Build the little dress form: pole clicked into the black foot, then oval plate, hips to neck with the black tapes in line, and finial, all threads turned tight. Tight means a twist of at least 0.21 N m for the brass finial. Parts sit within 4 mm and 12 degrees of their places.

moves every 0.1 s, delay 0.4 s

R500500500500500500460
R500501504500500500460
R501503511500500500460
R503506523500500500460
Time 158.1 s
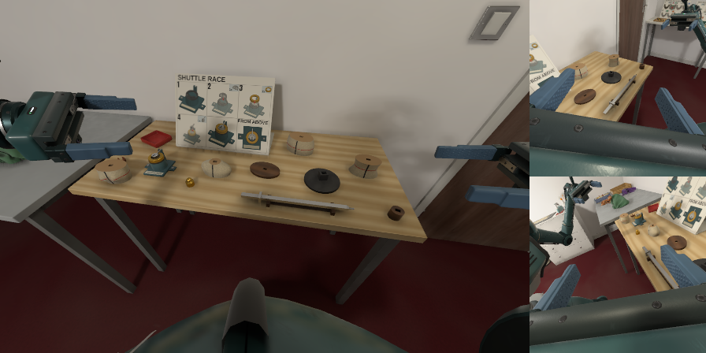C542 R572548307407518531533511594110e617589235 L442539329592517535531521407110e389587261 E496542

R505509537499501499460
R506512547497504497465
R507514551494509495500
R506515550491513494500
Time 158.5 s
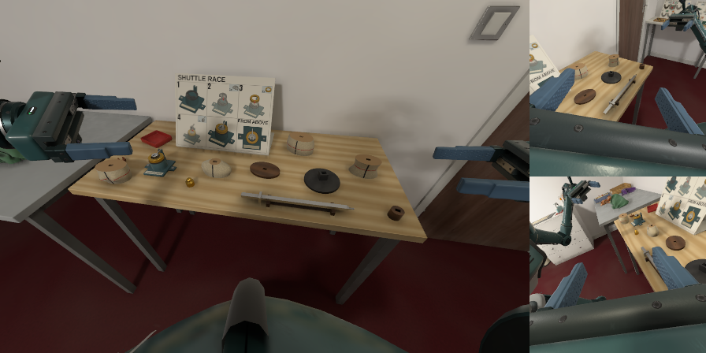C542 R572549312407518531533511594080e619587238 L442539329592517535531521407110e389587261 E496542

R505515546489515494500
R504514540489516495500
R503513536488516496500
R502512531488516498500
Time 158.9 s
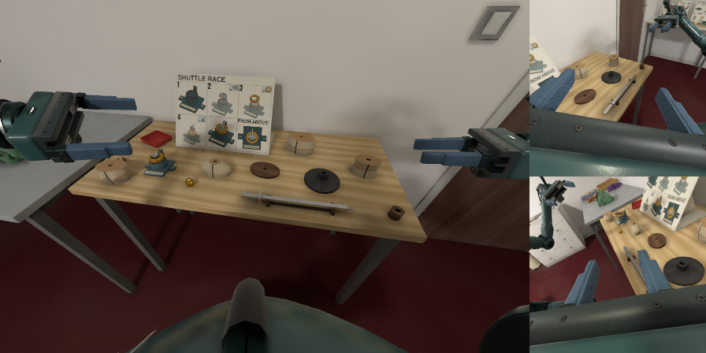C542 R574555333412527538544517589045e624578247 L442539329592517535531521407110e389587261 E496542

R501511528489516498500
R500511525489516499500
R499510522489517500500
R498510520489517500500
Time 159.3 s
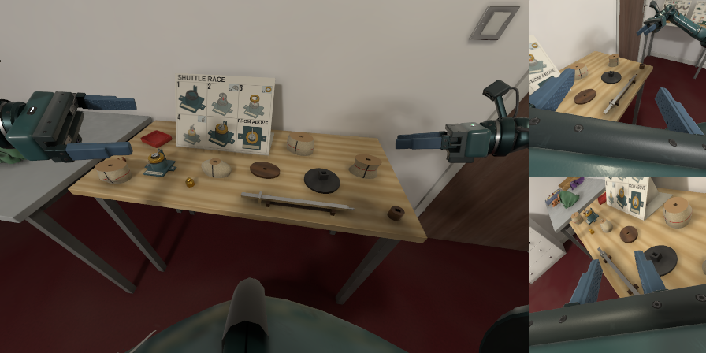C542 R576560349424539551563528573045e629567252 L442539329592517535531521407110e389587261 E496542

R497510518489516500500
R497510516490516501500
R496511513490516501500
R495510511490516501500
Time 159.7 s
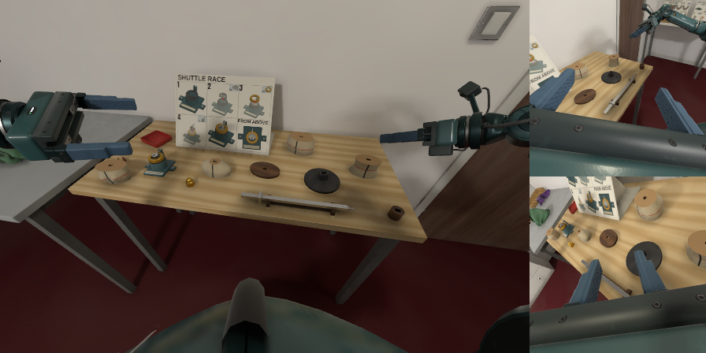C542 R575565359437549560578537550045e630560257 L442539329592517535531521407110e389587261 E496542

R494510510489516501500
R494510509489516501500
R494510508490516502500
R493510506490516502500
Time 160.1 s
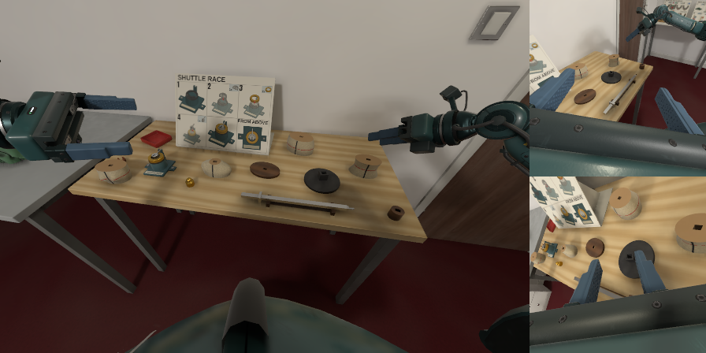C542 R574570365452558565586544525045e628561263 L442539329592517535531521407110e389587261 E496542

R492510504489516502500
R491510503489516503500
R491510502490516503500
R491510501490516503500
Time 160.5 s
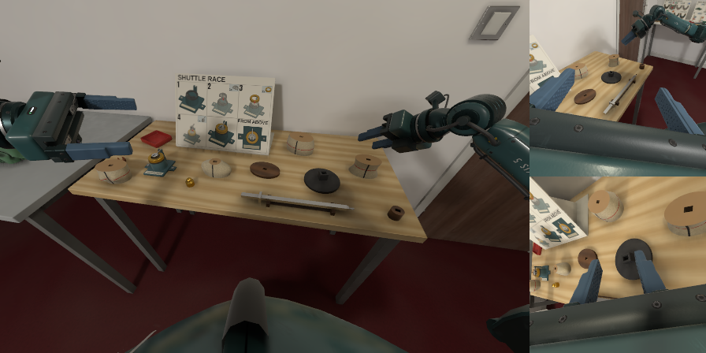C542 R571574368466568565588548496045e624564271 L442539329592517535531521407110e389587261 E496542

R490510500489515503500
R489510499489515504500
R489510498489515504500
R488510497489515504500
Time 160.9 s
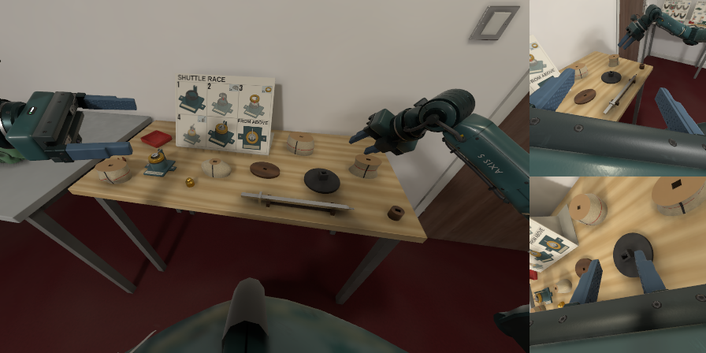C542 R567578369478576561581549468045e618567279 L442539329592517535531521407110e389587261 E496542

R487510496489515505500
R487509495490514505500
R486510494489514505500
R485510494489514506500
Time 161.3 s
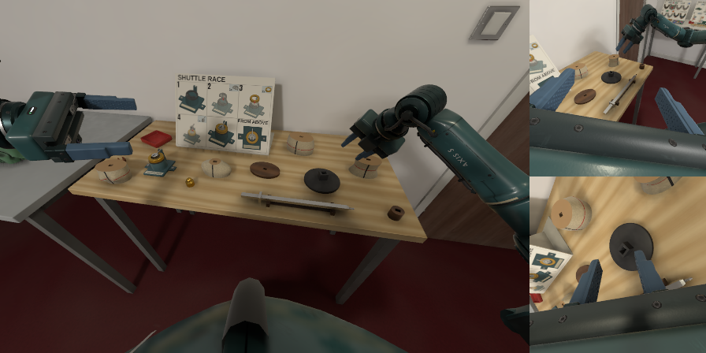C542 R562583369486585551568546443045e611569286 L442539329592517535531521407110e389587261 E496542

R484510493489514507500
R484510492489514507500
R484509492489513507500
R483509491489513508500
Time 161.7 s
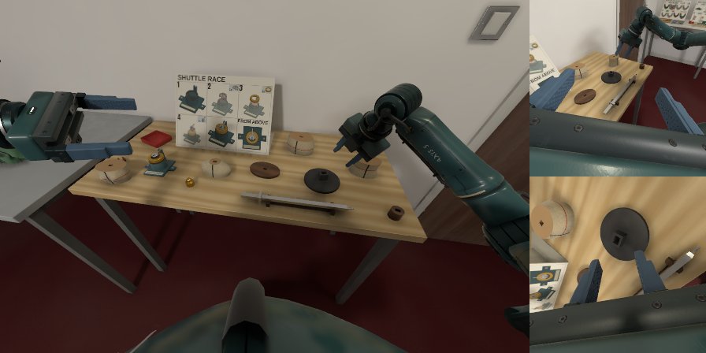C542 R556587366488591540550541423045e605571292 L442539329592517535531521407110e389587261 E496542

R482509491489512509500
R481510491490512510500e494504502
R481509490490512510500e496503501
R481508490490512511500
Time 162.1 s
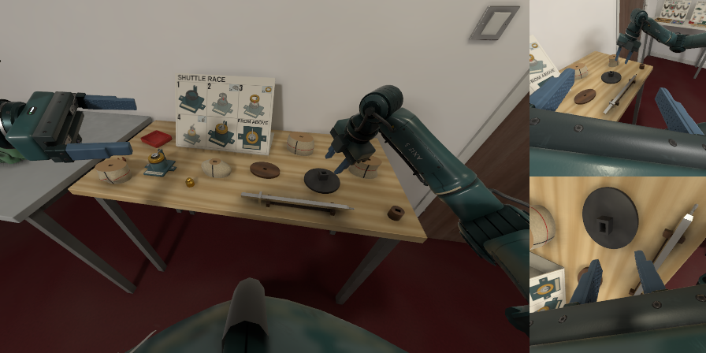C542 R549591363484595528528531409045e599573295 L442539329592517535531521407110e389587261 E496542

R480509490490511512500
R480509489491511512500
R479508489491511513500
R478508489492510513500
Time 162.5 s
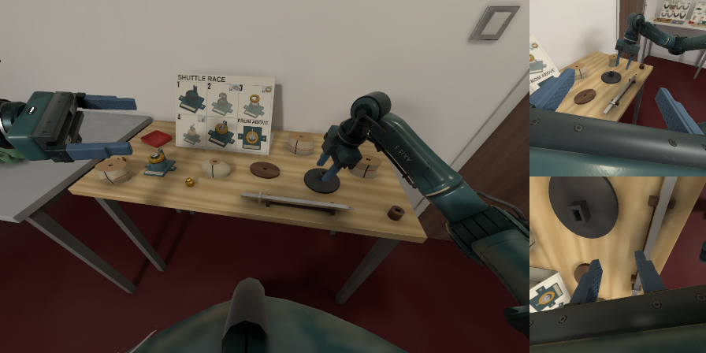C542 R541595359474595517507519402045e596576295 L442539329592517535531521407110e389587261 E496542

R479508490493509513500
R481508490495506510500
R484508492
R489505495
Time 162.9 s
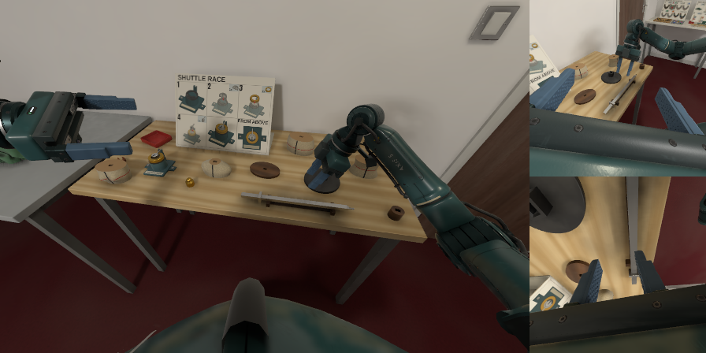C542 R532598354458590510489506401045e593582293 L442539329592517535531521407110e389587261 E496542

R496502497
hold
hold
R499501500
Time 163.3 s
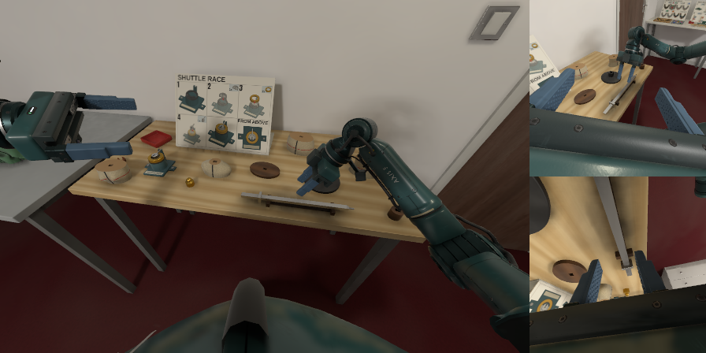C542 R525601351451587508483500401045e591586290 L442539329592517535531521407110e389587261 E496542

R497505501
R493510501
R488518501
R485523502501499501500
R485525502
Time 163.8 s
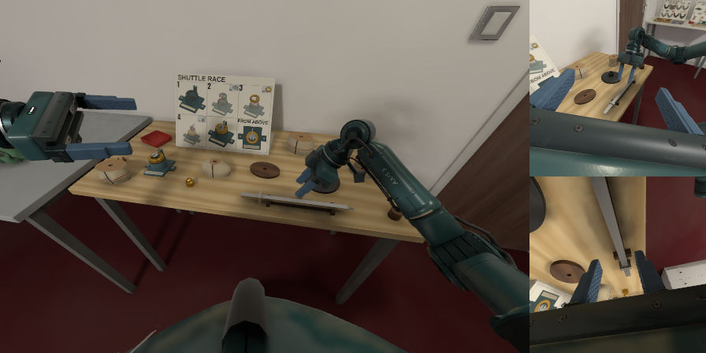C542 R525602350451587508483500401045e591587290 L442539329592517535531521407110e389587261 E496542

R487524502500500500500
R489519502
R491515501
R495510501
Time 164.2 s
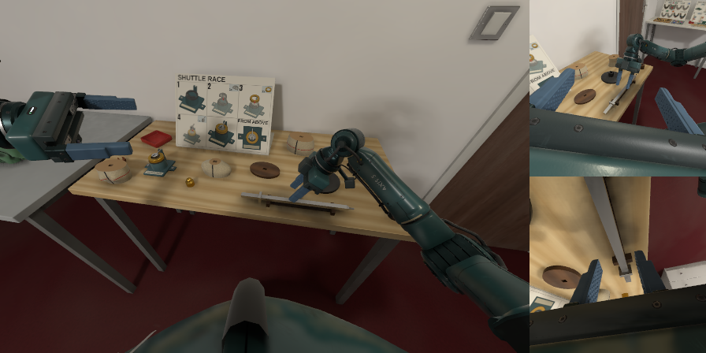C542 R519610351450586508484500401045e588590289 L442539329592517535531521407110e389587261 E496542

R497506501
hold
hold
R500500500500500500460
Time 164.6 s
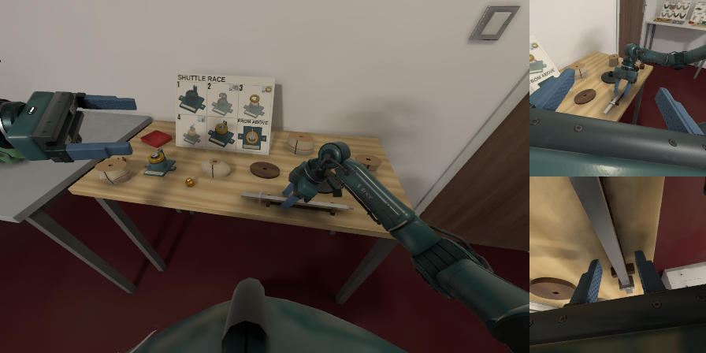C542 R515618352450586508484500401045e585592289 L442539329592517535531521407110e389587261 E496542

R500500500500500500460
R500500500500500500460
R500500500500500500466
hold
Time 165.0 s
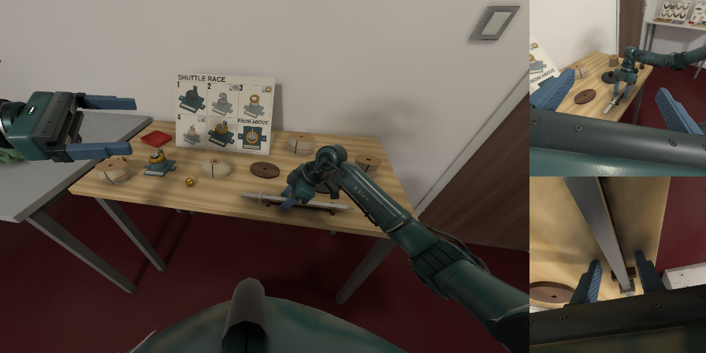C542 R514619352450586508484500401045e584592289 L442539329592517535531521407110e389587261 E496542

hold
hold
hold
hold
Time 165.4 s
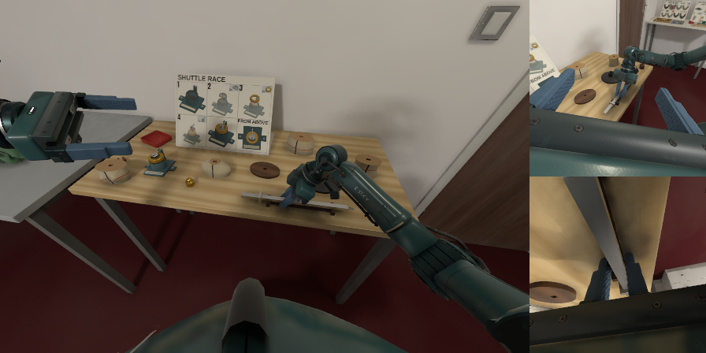C542 R514619352450586508484500401014e584592289 L442539329592517535531521407110e389587261 E496542

hold
R500493500
R500485500
R501478500502498497500
R502476501504495494500
R503478502506492490500
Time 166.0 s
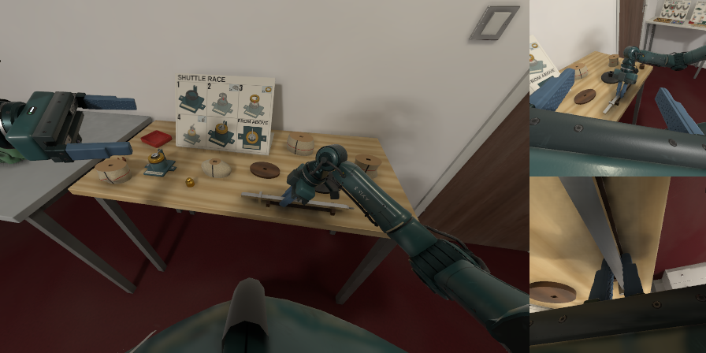C542 R514618352450586508484500401013e584592289 L442539329592517535531521407110e389587261 E496542

R505482503508490488500
R506482504509490487500
R507480505509490487500
R509479506509490487500
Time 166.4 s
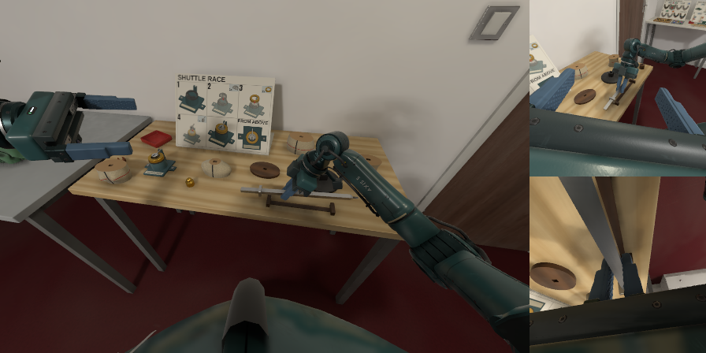C542 R515609352457590510491507401013e584587294 L442539329592517535531521407110e389587261 E496542

R510478506509490488500
R510477507509489488500
R510477509509489488500
R511477510509490488500e505476510
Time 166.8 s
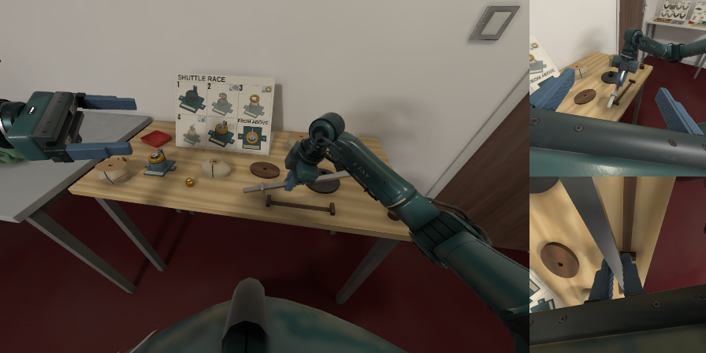C542 R518600354473595517509520403013e584580299 L442539329592517535531521407110e389587261 E496542

R512476509510490488500e508474509
R513476509510490488500e507477507
R513477510510489488500
R513478511510489488500
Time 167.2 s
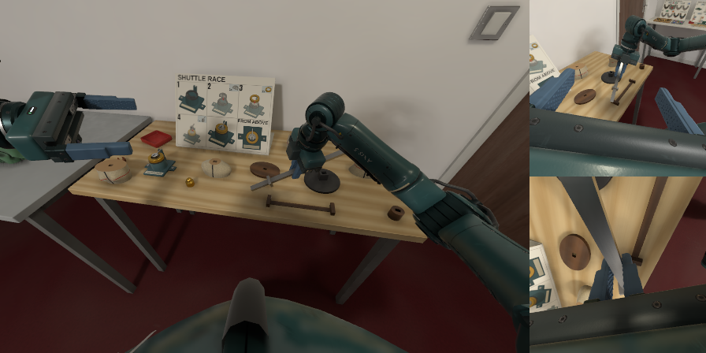C542 R523591358487595527529530409013e585571304 L442539329592517535531521407110e389587261 E496542

R513479511510489489500
R513480511510489489500
R513481512510489489500
R514483512510489489500
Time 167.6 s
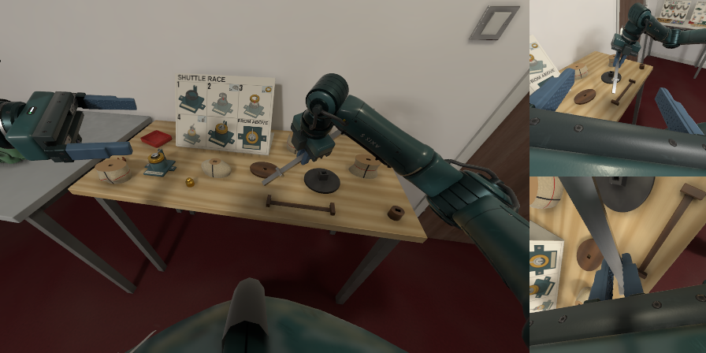C542 R528581362499591540549536420013e588562306 L442539329592517535531521407110e389587261 E496542

R514484511510489489500
R514487511510488489500
R513489511509488489500
R513491511509488489500
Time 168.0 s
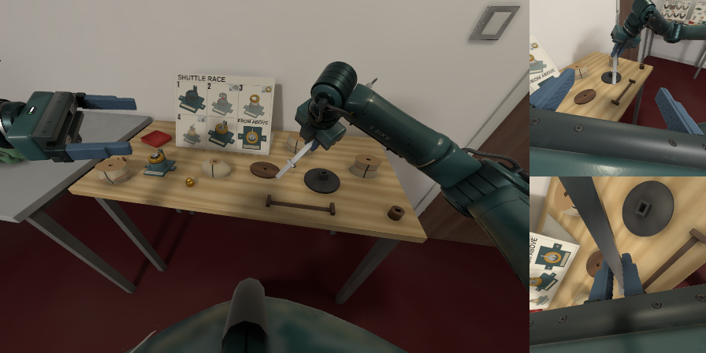C542 R534573367506584554567537435013e592557306 L442539329592517535531521407110e389587261 E496542

R512492510509488490500
R512495510509488490500
R512497510509488490500
R512500510509487489500
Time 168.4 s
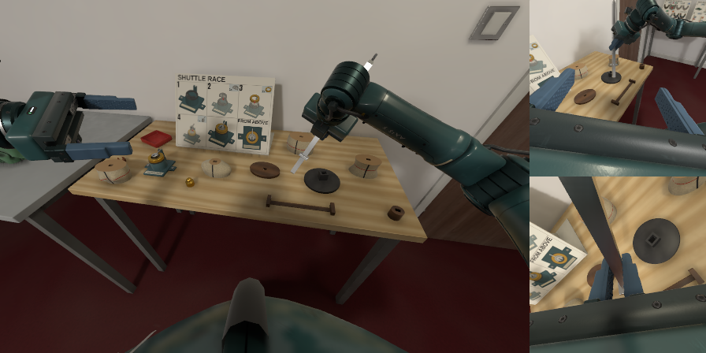C542 R540568372508574566583532454013e598554303 L442539329592517535531521407110e389587261 E496542

R512502509508487489500
R511504509508487489500
R511506508508487489500
R511507508507488489500
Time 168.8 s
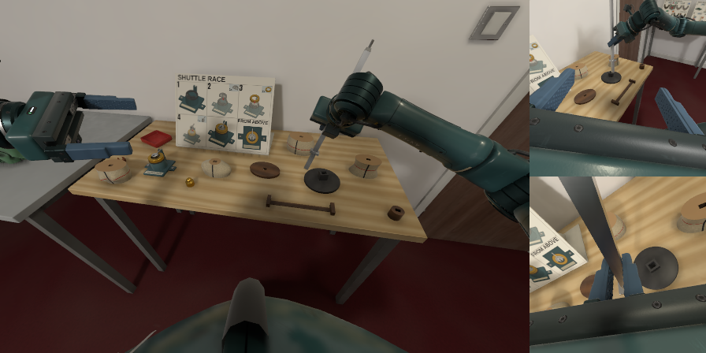C542 R545567376506563577594522474013e605553299 L442539329592517535531521407110e389587261 E496542

R509507507506489490500
R507506505504492493500
R505503503503495496500
hold
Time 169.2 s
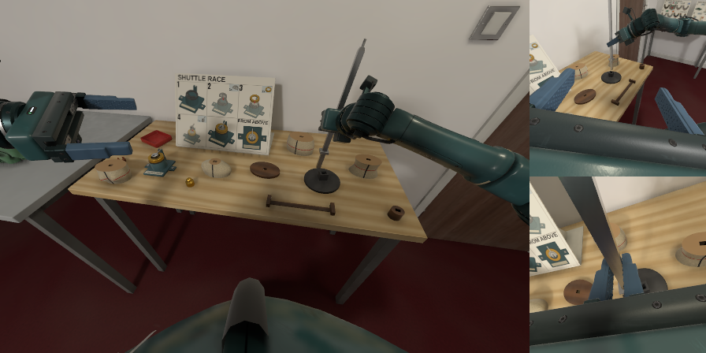C542 R550569380501554584600508494013e611554293 L442539329592517535531521407110e389587261 E496542

hold
hold
R500503500
R500506500500500499500
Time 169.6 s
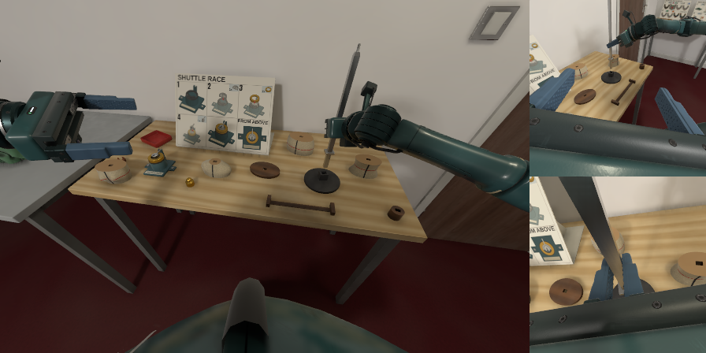C542 R552571382497550587600500503013e614554290 L442539329592517535531521407110e389587261 E496542

R500511501499499499500
R499512501
R500510500
R500506500
R500506500
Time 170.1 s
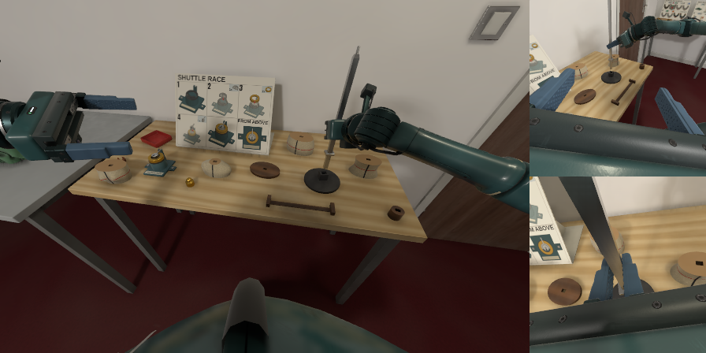C542 R552573382497550587600499504013e614555290 L442539329592517535531521407110e389587261 E496542

R500507500
R500508499
R500507499
R500508500
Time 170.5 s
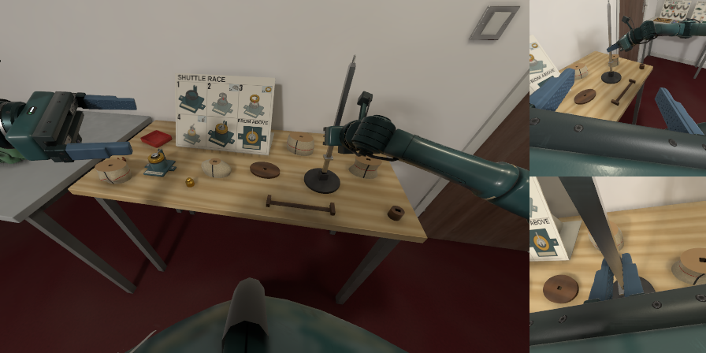C542 R552577382497551586600500504013e613557290 L442539329592517535531521407110e389587261 E496542

R500507500e500499500
R500504500
hold
hold
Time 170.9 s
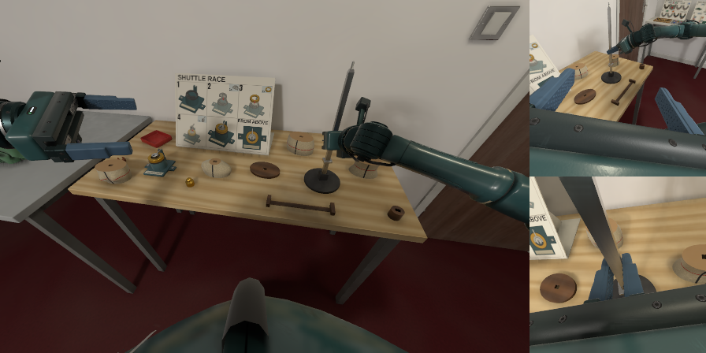C542 R552580382497550586600500504013e613558289 L442539329592517535531521407110e389587261 E496542

R500504500
R500509499
R500511499
R500511499
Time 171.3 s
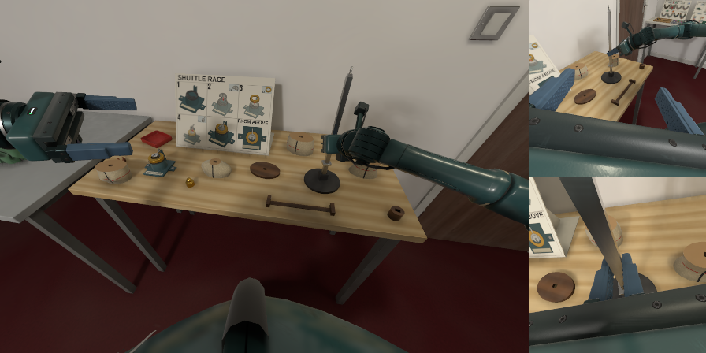C542 R552582382497551586600500504013e613558289 L442540329592517535531521407110e389587261 E496542

R501514500
R501517501
hold
hold
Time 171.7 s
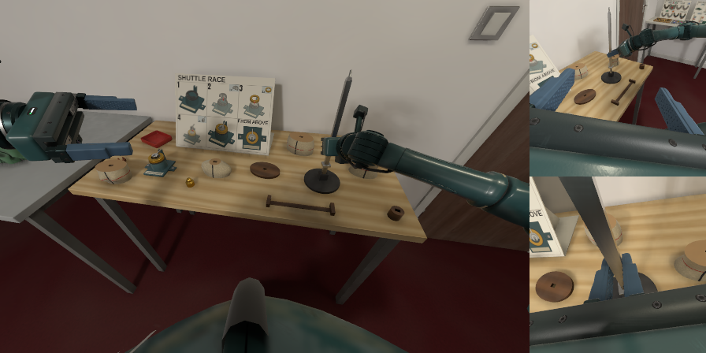C542 R552584382497549587600500504013e614559289 L442540329592517535531521407110e389587261 E496542

hold
R501512500
R501507500
R501503500
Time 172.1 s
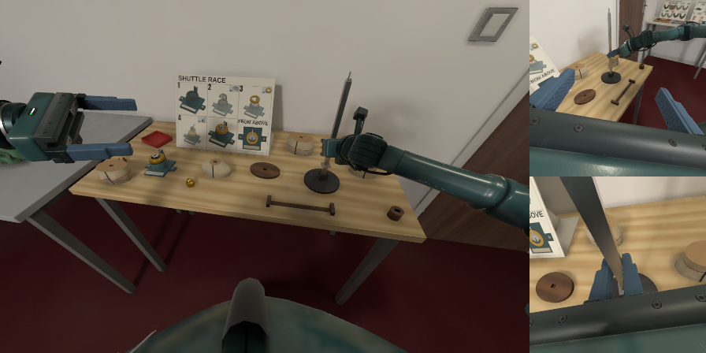C542 R552584382496548587600500504013e614560289 L443540329592517535531521407110e389587261 E496542

R501500500
R500498500
R500496501
hold
hold
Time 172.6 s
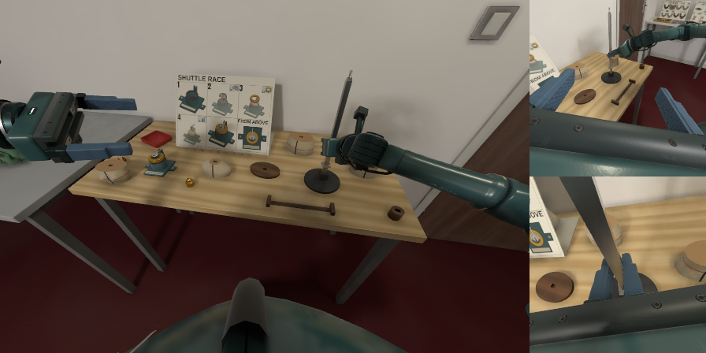C542 R552584382496549587600500504014e614560288 L442540329592517535531521407110e389587261 E496542

hold
R500498499
R500500499501500499510
R500500499501500500508
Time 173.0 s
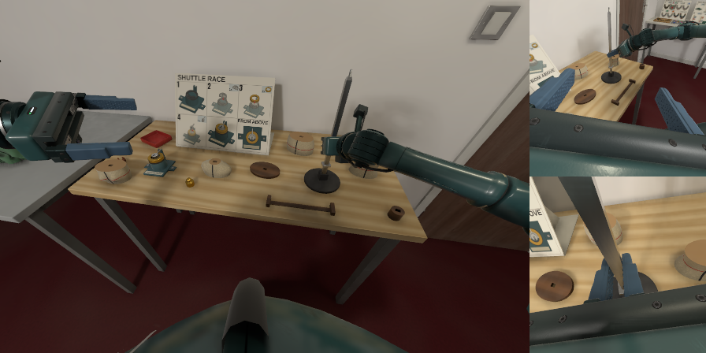C542 R552584382496551586600500504013e613559289 L442539329592517535531521407110e389587260 E496542

R501500500
hold
R500503499499500499515
R500500495
R500495490
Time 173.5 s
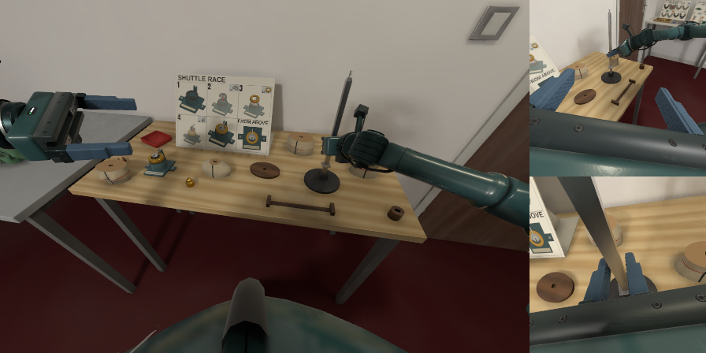C542 R552584382496550587600500504021e614559289 L442540329592517535531521407110e389587261 E496542

R501489482
R501486476
R501487477
R500490483e507492494
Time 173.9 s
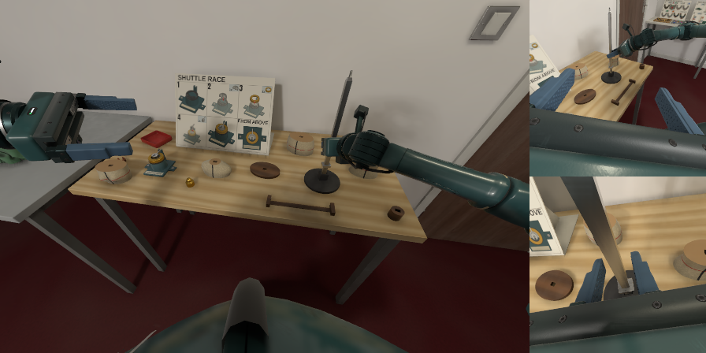C542 R552583380497550586600499504036e614559288 L442540329592517535531521407110e389587261 E496542

R500495491
hold
hold
hold
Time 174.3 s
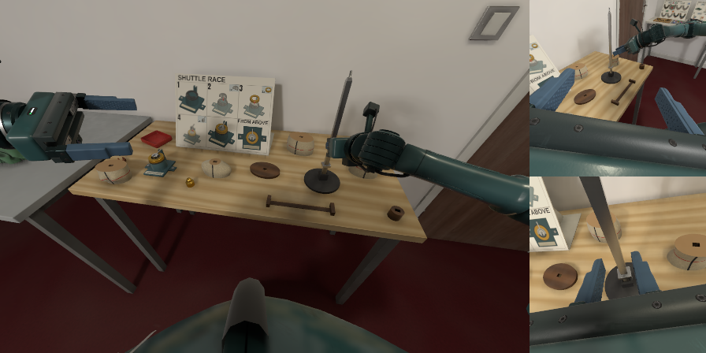C542 R552578371497550586600499504036e618556284 L442540329592517535531521407110e389587261 E496542

R500495498 L503506502499501501494
R500488496502499501500 L508514504498503503500
R496482495507496503500 L515526508496505505500
R492480494511493504500 L519534510495506507500
R491483495510494504500 L517531510496506506500
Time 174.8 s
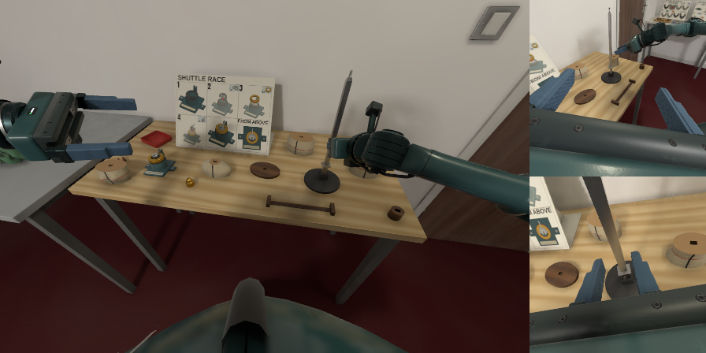C542 R552577370497550586600499504036e619555284 L443540329592517535531521407110e389587261 E496542

R492487496508495504500 L513523507497504505500
R492489497506496503500 L510520506497503504500
R490489497506495502500e500511496 L510519505497503504500
R490489497506495503500e494534493 L510518506498503504500
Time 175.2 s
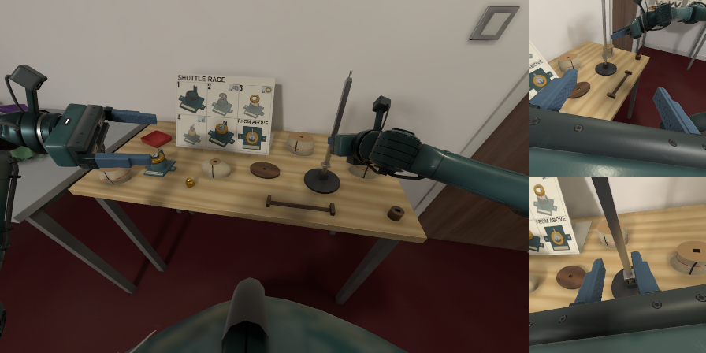C542 R550570367489540591599503511036e621555280 L449552333593526526522517404104e392588264 E496542

R490489496506495503500e486555490 L511519506498504505500
R493489495506496503500e479559489 L511521506497504505500
R494488495506496504500e478550489 L511522507497504505500
R494487496507496504500e483534491 L512522507498504505500
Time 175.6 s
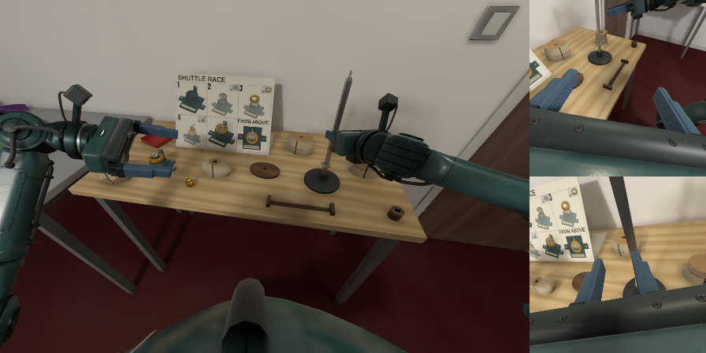C542 R546564366481531593598506519036e621561278 L454560335592533520516514402104e394588266 E496542

R493482494509494505500e493517491 L516528509497505506500
R491475490511491506500 L521539512496507509500
R494470486512489508500e508501484 L524545514496508511500
R500468483512487509500e509502479 L524547514496509511500
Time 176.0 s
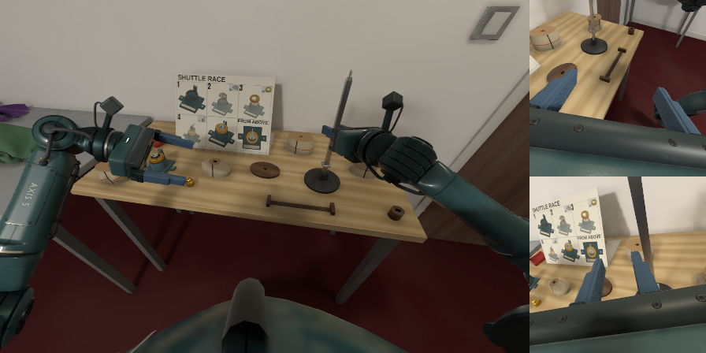C542 R543559364473521594596509526036e613581273 L459569338591540513509511401104e397588270 E496542

R509468479510486508500e518493472 L523545514497508511500
R519467475507485508500 L522543514497508511500
R519473476504487505500 L516531510498505508500
R512482482501491502500e526459476 L508516505499502504500
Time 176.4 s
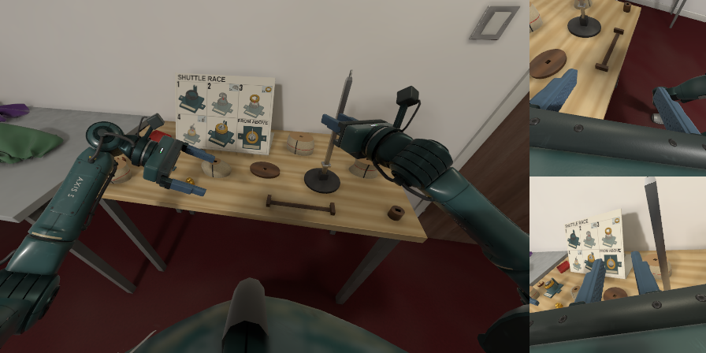C542 R540548359459503591590513540036e615583267 L468586343585552500497506400104e405588278 E496542

R506489487498494500500e516468484 L502507502500501502500
R506493489497496499500e513468485 L502504502
R507493489498496498500e512464484 L502504502500501501500
R506493488498495498500e510468482 L502504501500501502500
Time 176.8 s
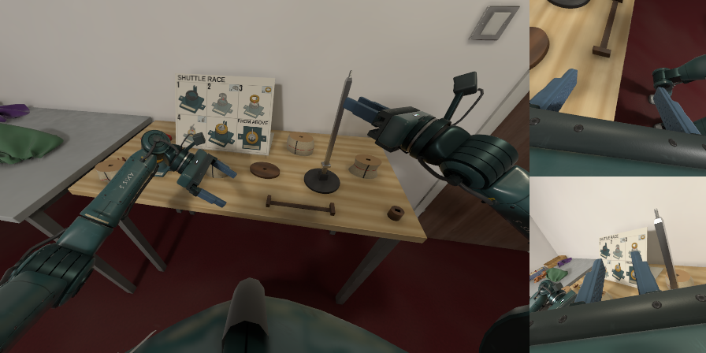C542 R547536349442491581579516559036e628567253 L475602348578562490487500401104e412586285 E496542

R506493488497495498500e505479485 L502504501
R507496487495495496500e502497487
R507499485493494494500e498512493
R509502484491493492500
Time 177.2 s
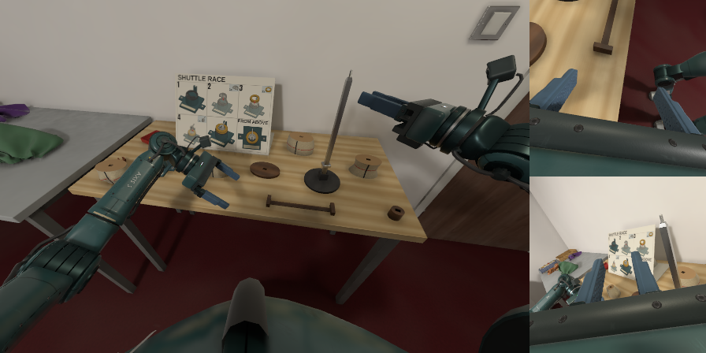C542 R550533344436495577575517564036e633553246 L476604349576564488485500401104e414586286 E496542

R514509484490493489500
R519516485489494487500
R524522488488495486500
R528525491488495485500
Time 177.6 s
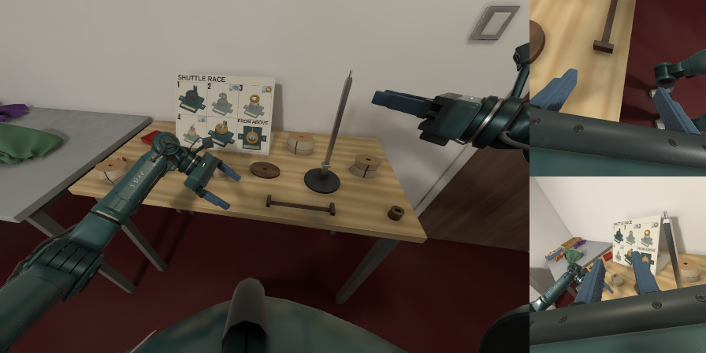C542 R553532338430507571571518568036e633556242 L477605349576564488485500401104e414586286 E496542

R533529493489496484500
R535531494490496484500
R536533495490497484500
R535532496490497483500
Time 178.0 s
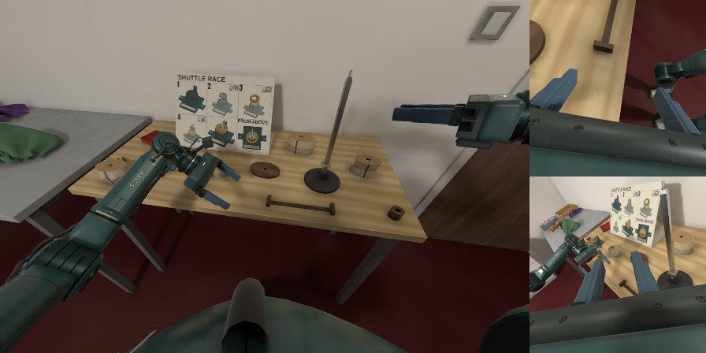C542 R562539332429532562569516571036e632560241 L477605349576564488485500401104e414586286 E496542

R534530497490498483500
R531527496491498483500
R525523495492498483500
R518518495493498485500
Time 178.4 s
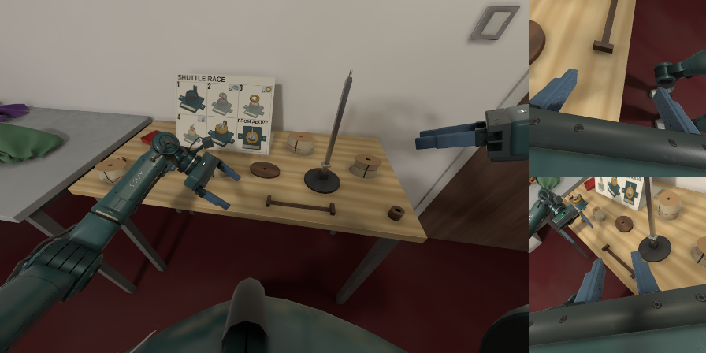C542 R577552329436556552568510573036e632560240 L477605349576564488485500401104e414586286 E496542

R511512496494499489500
R506506497497499493500
R503502499
hold
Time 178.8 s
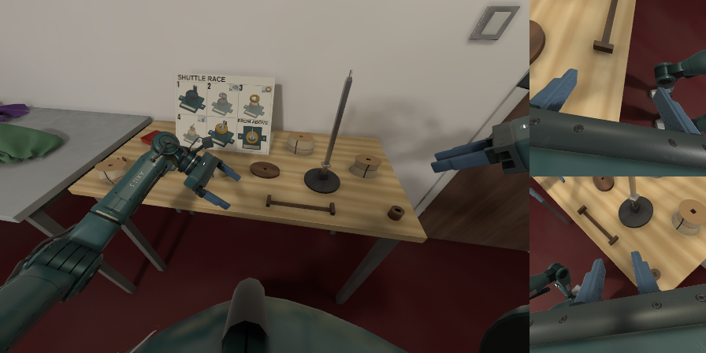C542 R589563327450576542567503574036e633556241 L477605349576564488485500401104e414586286 E496542

hold
hold
B505502496
B516505488
